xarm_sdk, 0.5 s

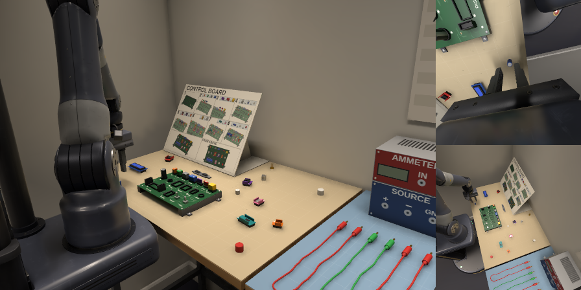R 248 261 912, 0 -1 -100, -100 -5 0, 27. Base. Camera -193 -690 1315, 65 69 -32, 72 -69 -4
arm.set_servo_cartesian([248.1, 261.0, 911.8, -179.7, -0.5, -87.0])
arm.set_gripper_position(211)
base.move(0.0, 0.0, 0.0)

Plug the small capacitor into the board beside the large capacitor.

arm.set_servo_cartesian([246.1, 262.9, 896.6, -180.2, 0.0, -88.5])
base.move(-0.2, -0.1, 0.0)
